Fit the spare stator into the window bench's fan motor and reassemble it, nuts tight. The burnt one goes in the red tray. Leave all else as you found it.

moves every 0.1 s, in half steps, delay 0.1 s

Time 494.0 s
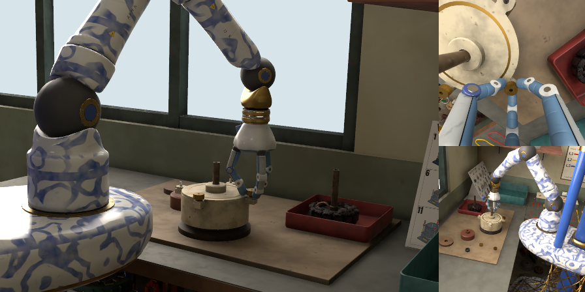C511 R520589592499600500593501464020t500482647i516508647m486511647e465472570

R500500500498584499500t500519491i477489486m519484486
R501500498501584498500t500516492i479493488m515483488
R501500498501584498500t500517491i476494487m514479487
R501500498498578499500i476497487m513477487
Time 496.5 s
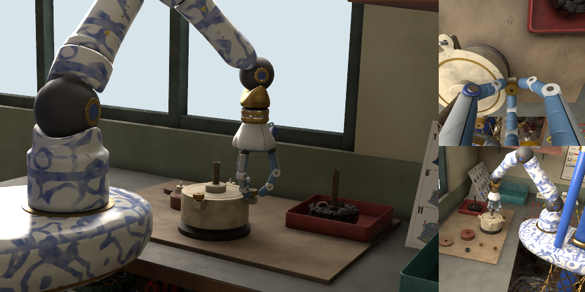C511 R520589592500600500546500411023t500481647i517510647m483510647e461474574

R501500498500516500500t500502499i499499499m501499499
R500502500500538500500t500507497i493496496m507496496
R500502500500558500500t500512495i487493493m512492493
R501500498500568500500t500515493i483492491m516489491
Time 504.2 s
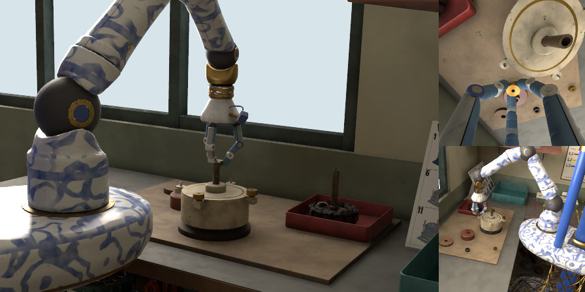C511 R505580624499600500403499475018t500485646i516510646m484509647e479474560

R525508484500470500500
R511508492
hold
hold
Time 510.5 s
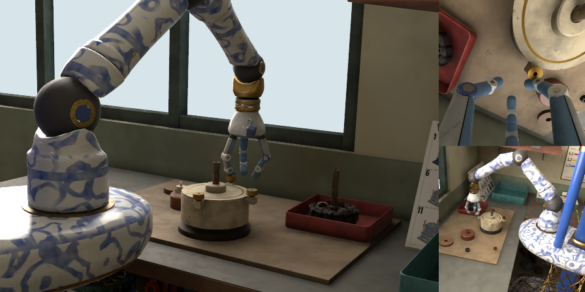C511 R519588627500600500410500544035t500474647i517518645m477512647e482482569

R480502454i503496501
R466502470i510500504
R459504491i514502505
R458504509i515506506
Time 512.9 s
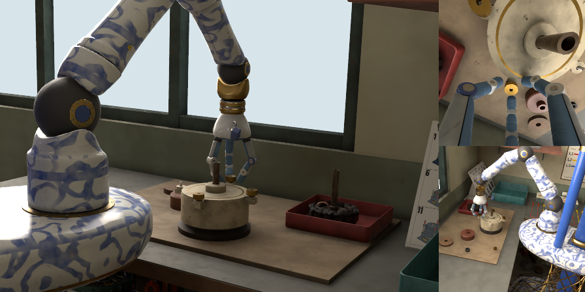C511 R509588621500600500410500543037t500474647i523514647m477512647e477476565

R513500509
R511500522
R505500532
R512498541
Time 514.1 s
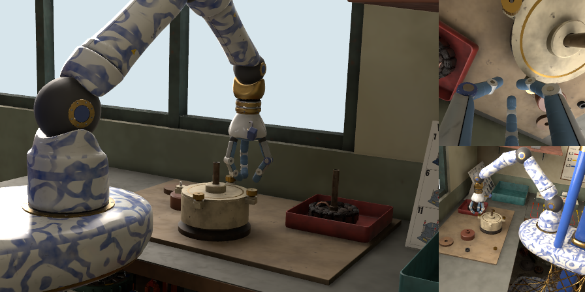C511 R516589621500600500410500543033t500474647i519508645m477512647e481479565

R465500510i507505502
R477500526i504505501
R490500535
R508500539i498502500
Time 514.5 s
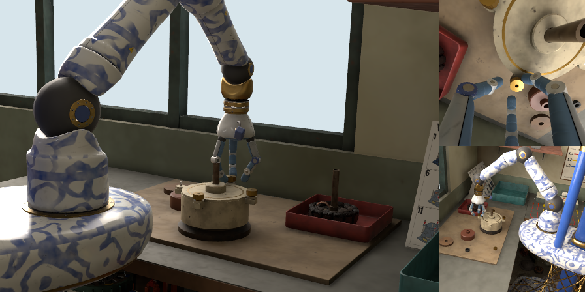C511 R511589625500600500410500543040t500474647i530513648m477512647e479479568

R526500535i494501499
R542500514i493500499
R548500488i494498499
R529500464i496496499
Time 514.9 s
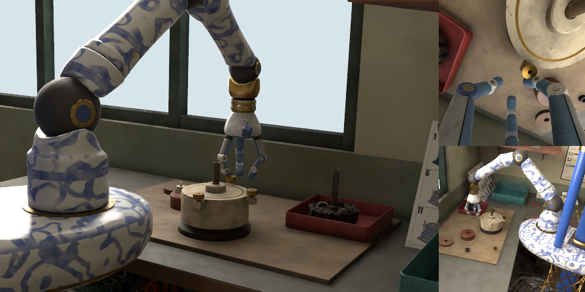C511 R518589629500600500410500543038t500474647i521519647m477512647e482483570

R505500450i498496499
R479502456i505495501
R465502472i509500503
R461502492i511502504e476482503
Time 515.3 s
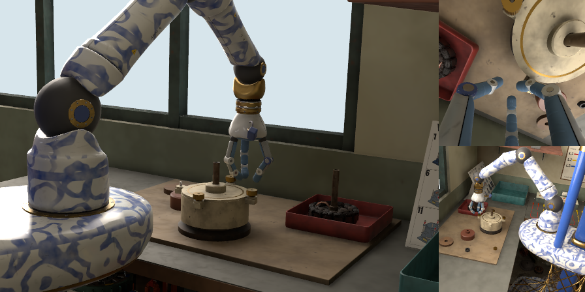C511 R516588621500600500410500544030t500474647i516506644m477512647e481479565

R463502509i511507504e478492511
R472502526i509508503
R484500537i503509502
R506500540i499504500
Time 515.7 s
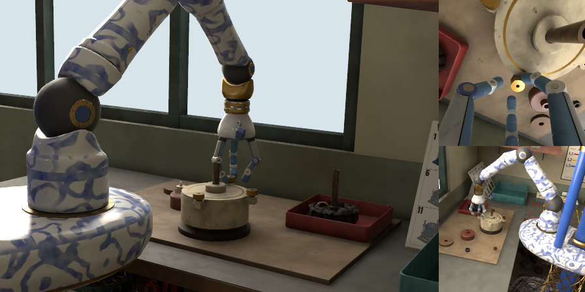C511 R511589625500600500410500543041t500474647i531513648m477512647e478479568

R524500536i495503499
R542500514i494501499
R548500488i494499499
R527500464i496496499
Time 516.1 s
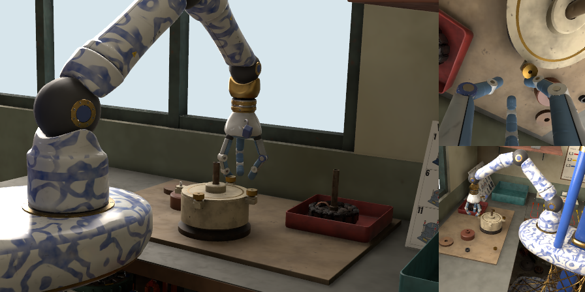C511 R518588629500600500410500543039t500474647i522521647m477512647e482483570

R502502451i499493499
R479502456i505494501
R465502472i510498503
R461504492i511502504
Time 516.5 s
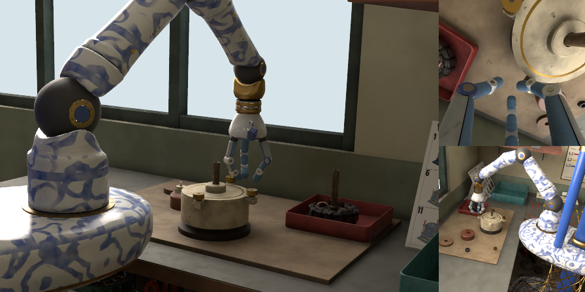C511 R516588621500600500410500544031t500474647i516507644m477512647e480479566

R461502508i510507504
R472502526i509507504
R486500538i503509502
R506500540i499504500
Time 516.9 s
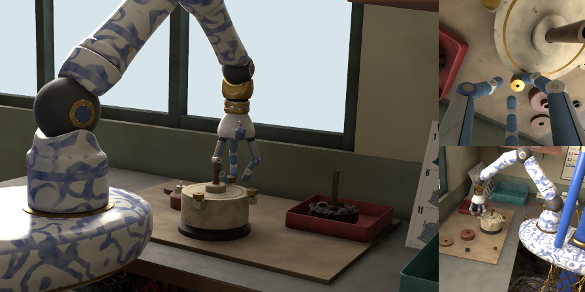C511 R511589625500600500410500543041t500474647i531513649m477512647e478479568

R525500534i495503499
R541500513i494500499
R545500488i494498499
R527500464i495496499
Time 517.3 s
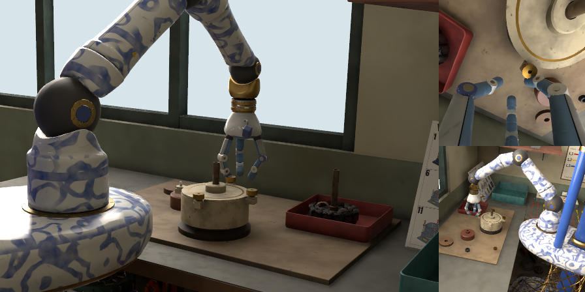C511 R518589629500600500410500543039t500474647i522521647m477512647e482483570

R504502452i498495499
R481502455
R466502470i509500503
R459502491i513502504
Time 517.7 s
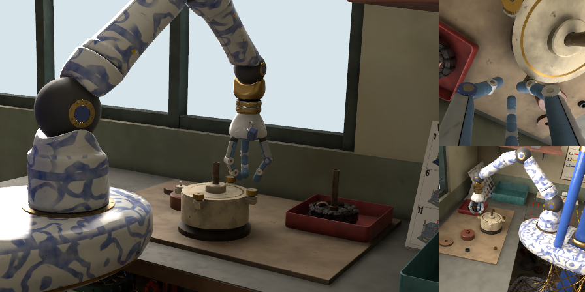C511 R517588621500600501410500544029t500474647i513507643m477512647e481479566

R458504506i514506505
R463504505i513509505
R472500496i508509503
R486498492i500505501
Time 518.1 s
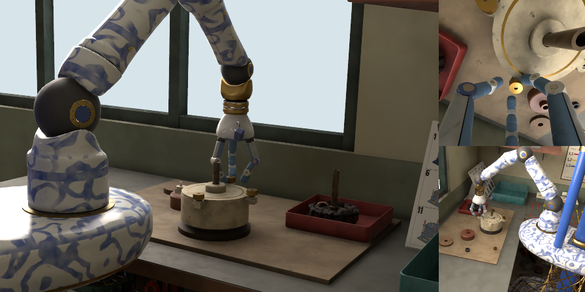C511 R509589621500600500410500543039t500474647i528512648m477512647e477477566

R496500495i495501499
Ri494500499
hold
Rt500503500i496498499m503499500
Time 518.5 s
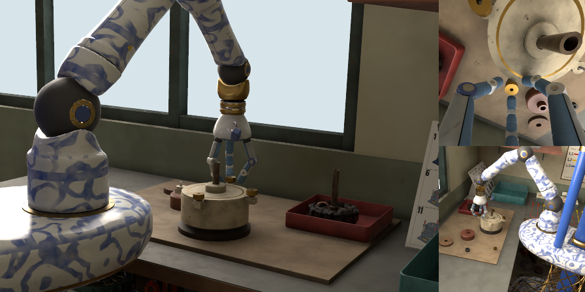C511 R509589621500600500410500543037t500474647i524514647m477512647e477476565

R498500499500502500500t500506500i494497500m505498500
R499502497i495497500m505498500
R501502498500504500500t500506500i495497500m505497500
R500502500500504500500t500506500i495497500m505497500
R500500500500508500500t500506500i495497500m501499500
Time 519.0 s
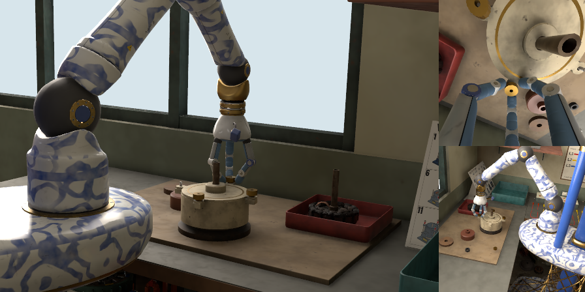C511 R509589620500600500411500545024t500481647i518510647m482510647e477476566

R500500500500518500500t500500499i495497499m500500499
R500500500500554500500t500503499i498499499m504497499
R500500500500590500500t500508497i492496496m511493496
R500500500500606500500t500512495i487494493m515490492
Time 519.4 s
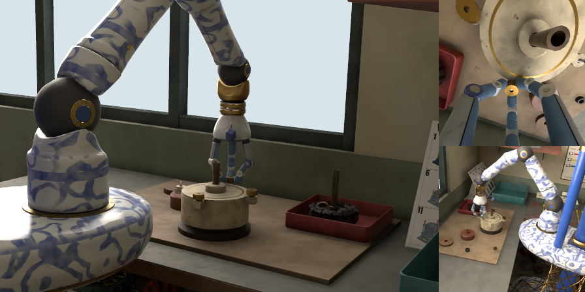C511 R509589620500600500427500568021t500482647i516508647m483511648e475476567

R500500500500610500500t500515493i482492490m518487489
R500500500500610500500
R500500500500610500500i481493490
R500500500500610500500i480496490m514484490
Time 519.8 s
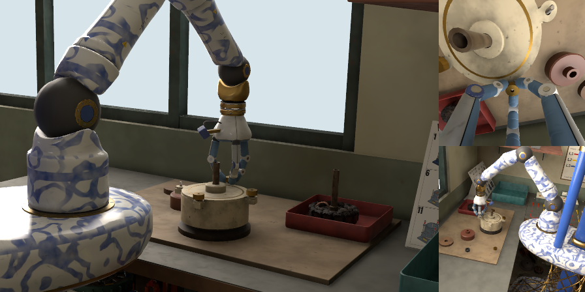C511 R509589620500600500498500600018t500484647i517504646m487513647e470476571

R500498500500612500500i478500490m511480490
R501498498500612500500i478503491m509477490e469502524
R503498499500612500500i479506492m507474490
R503498499500612500500i480509493
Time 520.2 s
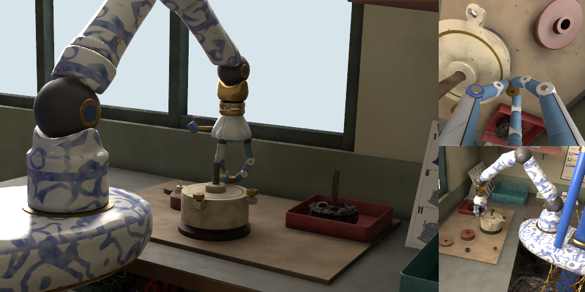C511 R509589621499600500571500571017t500485646i515499645m490517646e464476576

R505498496500612500500
R504500493498612499500
R502500492498612499500
R502500492498612499500
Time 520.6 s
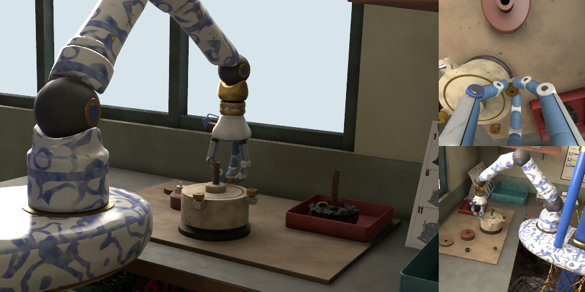C511 R509589621500600500600500498017t500485647i515501645m489516646e459478580

R501500494500604500500
R503500495500566500500
R506500494498526499500t501510495i477509492m516484489
R508498490498506499500t501507496m512500495
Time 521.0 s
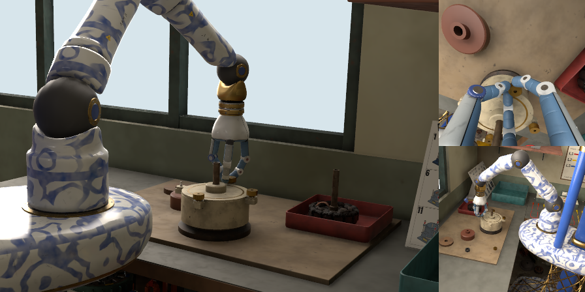C511 R508589622499600500582501443010t500490645i515500645m488494641e456479583

R507498488t501507496i479507492m510505498
R507500488500506500500t501506496m510505498
R505500487500534500500t500508496i483498492m514505496
R505498487498566499500
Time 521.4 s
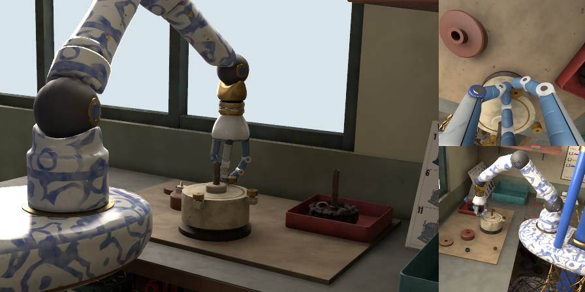C511 R509589622500600501578501438008t500491644i514500644m488495642e455479583

R507498488498584499500
R506500489498586499500t500508496m513503495
R506500489498586499500m513502495
R504498489498586499500t500508496
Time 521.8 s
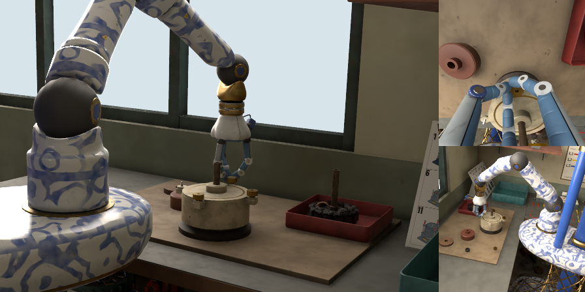C511 R509589622500600501531501405007t500491644i513494643m490497642e451481586

R503498486500588500500m513501495
R503498486500586500500t500508496
R502500485497586501500i487508497e477518521
R502502485497580501500t500508496
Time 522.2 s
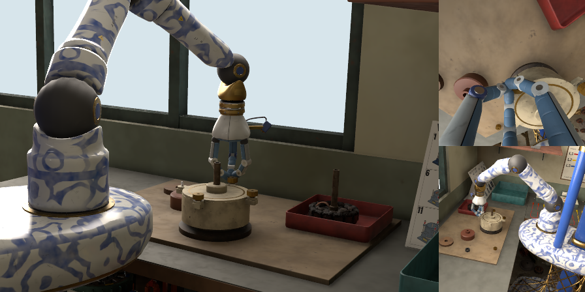C511 R509589622500600501469501405003t500492644i510489640m494499642e447484590

R502502485497552501500
Rt500508496
hold
Rt500495502i497517507m493506504
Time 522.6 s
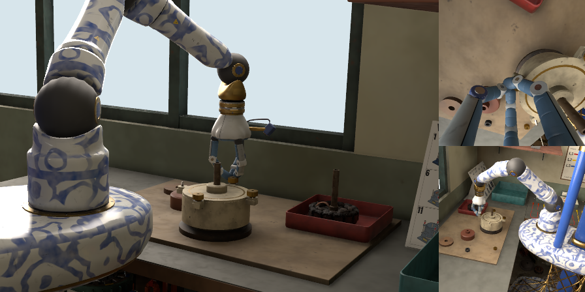C511 R509589622500600501442501419004t500492644i510487639m495501642e445486592

R502502485t500492502i504518507m492507504
R500498491499502502500t500487502i509521507m488508504
R500494500t500485502i514526507m487508502
R497488501497498501500t500488501i516529507
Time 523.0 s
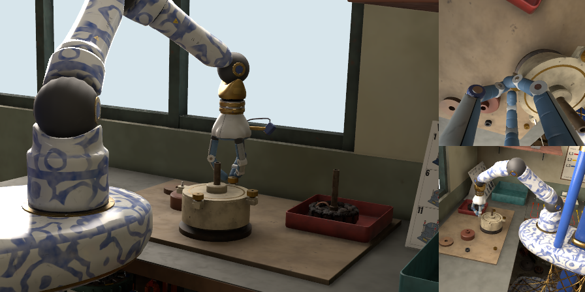C511 R509588622500600501441501419018t500483646i513488640m485508646e445486592

R497480494498494499500i517530506
R499478490499484502500i513528505m498501500
R500478491499468502500i505519502
R505486491500442500500i496500500
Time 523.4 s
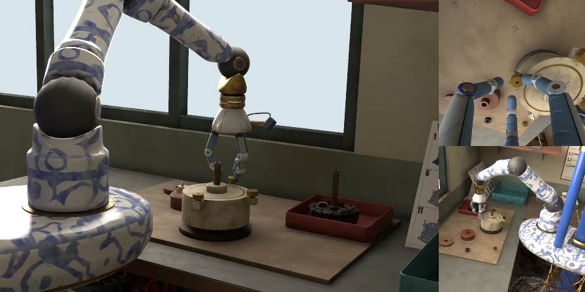C511 R509584622500600500448500415042t500475646i530519647m478513647e445483589

R506492489500418500500i492493499
R506498489500402500500i493492499
R507500492500400500500
R506500494500404500500
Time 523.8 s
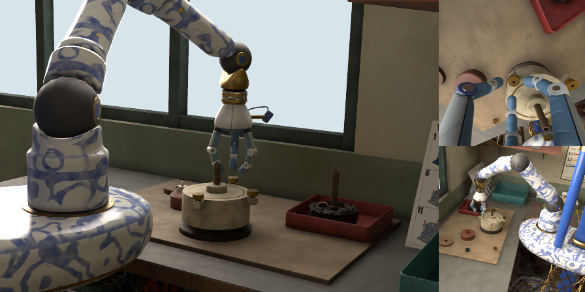C511 R510583620500600500506500400037t500475646i524515647m478513647e450479585

R505500496500414500500i499499500
R503500499500436500500
R501500498500460500500
R500500500500482500500
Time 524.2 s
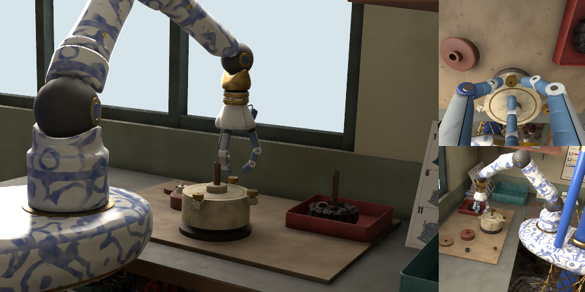C511 R511583620500600500558500418036t500475646i523513646m478513647e453477582

hold
hold
hold
R500506500
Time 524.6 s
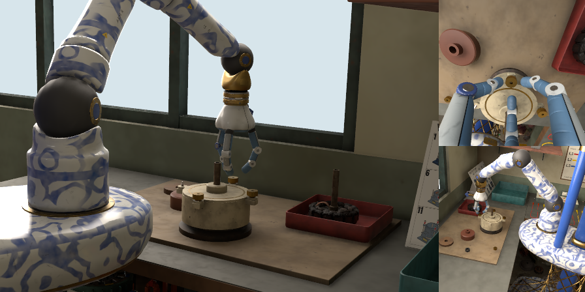C511 R511583620500600500562500421035t500475646i522513646m478513647e454477582

R500514500
R500522500
R500524500
R500520500
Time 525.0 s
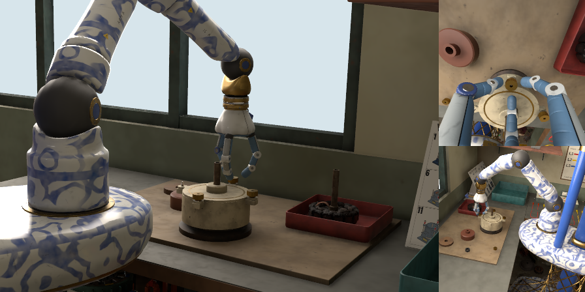C511 R511587620500600500561500421035t500475646i522513646m478513647e455479583

R498514499
R498508499
hold
hold
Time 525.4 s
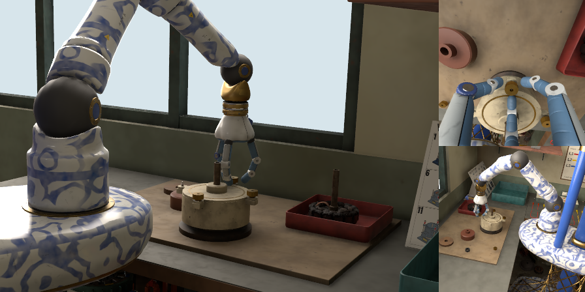C511 R511589620500600500561500421035t500475646i522513646m478513647e455480584

hold
Rt500504500i496498500m504498500
R500500500499502502500
Rt500504500i496497500m504498500
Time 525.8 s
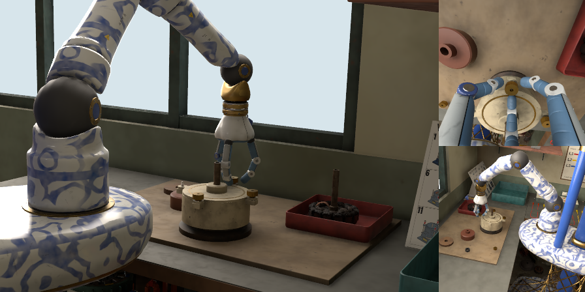C511 R511589620500600500561500421030t500477646i520512647m480511647e455480584

R501500498500504500500t500504500i496497500m504497500
R501500498501510498500t500504500i496497500m504497500
R500500500500516500500t500504500i496498500m504498500
R500500500500536500500t500499500i496498500m505498500
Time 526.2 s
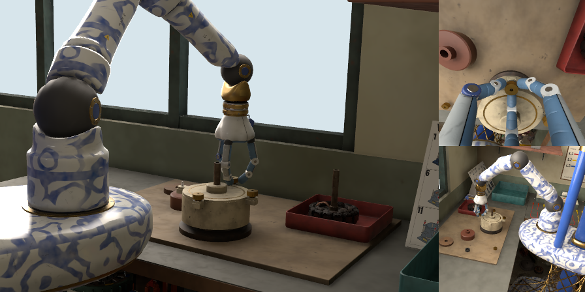C511 R511589620500600500555500417022t500481647i516509647m484509647e455480584

R500500500500556500500t500503499i496498498m503498498
R500502500500568500500t500508497i491495495m509493495e479514518
R499502502500570500500t500514494i485492491m514489491
R500500500500568500500t500514494i484493491m514488491
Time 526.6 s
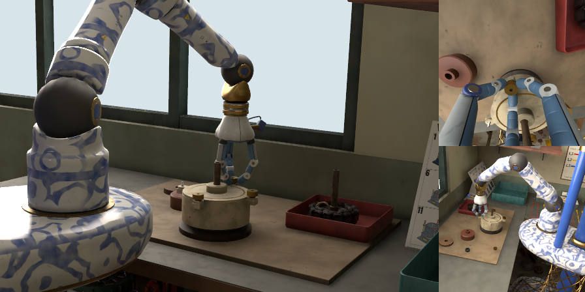C511 R511589620500600500513500401019t500482647i516507646m487511646e451482587

R500500500500564500500t500513494i483494491m512486491
R500500500498540499500i482496492m510484492
R500498500498516499500i481498492m509482492
Ri481499492m508481492
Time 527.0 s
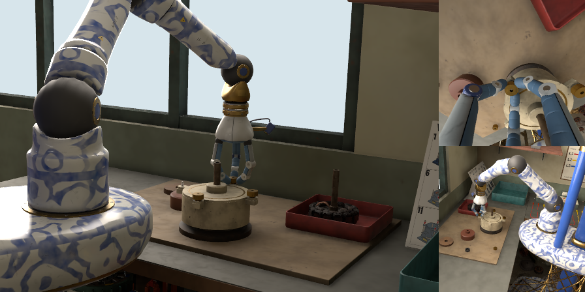C511 R511589620500600500483500401018t500482646i516504646m489513646e449484589

hold
Ri481501492m508480491
hold
R500500500500512500500t500514493i480501491m508478490
R500500500500532500500
R497500501500548500500
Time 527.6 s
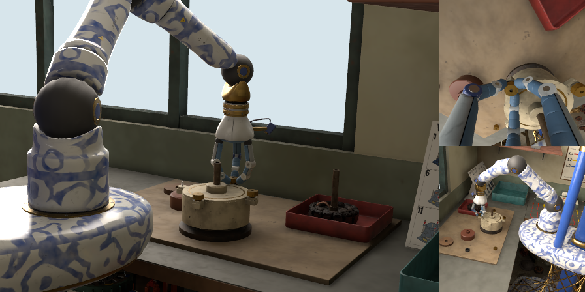C511 R511589619500600500477500403018t500482646i515504645m489513646e449484590

R497500501501554498500t501514493i482500492m509477490
R499500502501544498500
R499500502500522500500
hold
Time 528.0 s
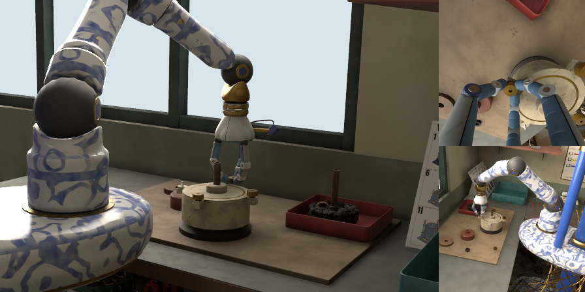C511 R511589619500600500448500415018t500481647i513507645m489513646e447486591

R499500502500502500500
hold
Rt500508497i492499497m506489496
R499498502500500500500t500501500i499500500m501500500
R499500502500498500500t500499500i501501500m499500500
R499500502500494500500t500498500m498500500
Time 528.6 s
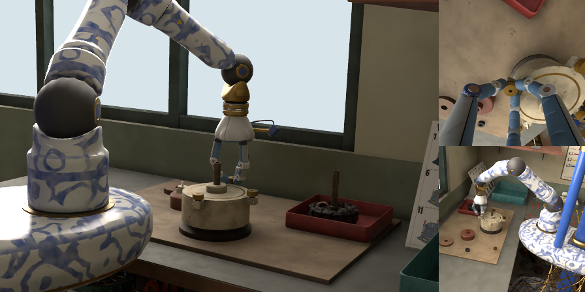C511 R511589619500600500448500415020t500481647i515507646m489515646e447485591

R500500500500468500500t500498500i501501500m497499500
R500500500500428500500t500497500i501502500m496500500
R500498500500400500500i502502499m495501500
R500498500500388500500i502502499
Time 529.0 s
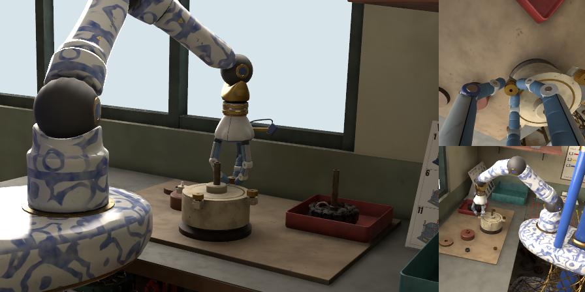C511 R511589620500600500481500402025t500478647i516509646m486514646e450483588

R502498501500410500500i502501499m497501500
R502498501500454500500i502501501m497499501
Ri502501501m497498500
Ri502501501m497498500
